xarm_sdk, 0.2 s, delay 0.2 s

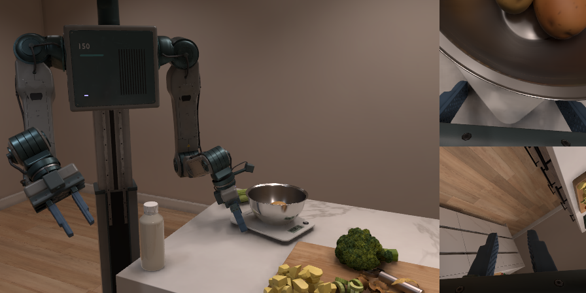R 708 -145 191, 59 43 -68, -27 90 33, 36. L 422 328 19, 9 36 -93, 97 -26 -1, 110. Camera 1569 -141 552, -92 32 -23, 33 94 0
right.set_servo_cartesian([707.8, -145.4, 191.3, 154.0, 40.5, 178.8])
right.set_gripper_position(276)
left.set_servo_cartesian([421.6, 328.4, 18.8, -179.7, -21.9, 75.1])
left.set_gripper_position(850)

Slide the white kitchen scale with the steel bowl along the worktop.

right.set_servo_cartesian([707.5, -144.2, 191.6, 154.1, 40.5, 178.9])
left.set_servo_cartesian([418.4, 390.8, 19.1, -179.5, -25.2, 70.9])
